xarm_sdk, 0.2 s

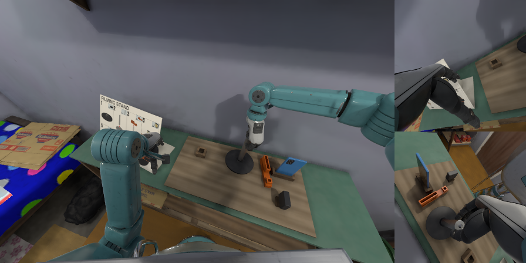R 487 -243 194, 42 -2 -91, -91 3 -42, 24, tips 15 26 124, 22 65 126, 4 65 125. L 392 130 236, 0 0 -100, -100 1 0, 96, tips 15 12 123, 21 -106 124, 4 -106 125. Base. Camera 124 -3 642, 69 -2 -73, -3 -100 0
right.set_servo_cartesian([487.0, -243.1, 193.9, -155.1, -0.2, -91.8])
right.set_gripper_position(211)
right.move_thumb(14.6, 26.2, 124.2)
right.move_index(21.6, 65.4, 125.9)
right.move_middle(3.8, 64.8, 124.9)
left.set_servo_cartesian([391.7, 130.3, 236.3, 179.9, 0.0, -90.5])
left.set_gripper_position(850)
left.move_thumb(15.2, 12.0, 123.1)
left.move_index(21.2, -105.7, 124.2)
left.move_middle(4.1, -106.2, 125.3)
base.move(0.0, 0.0, 0.0)

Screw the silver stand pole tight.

right.set_servo_cartesian([487.3, -242.4, 194.0, -154.6, -0.1, -119.8])
right.set_gripper_position(77)
right.move_thumb(16.0, 37.0, 122.2)
right.move_index(21.0, 56.6, 123.8)
right.move_middle(3.8, 60.8, 123.9)
left.set_servo_cartesian([391.7, 130.7, 235.8, 179.9, 0.0, -90.5])
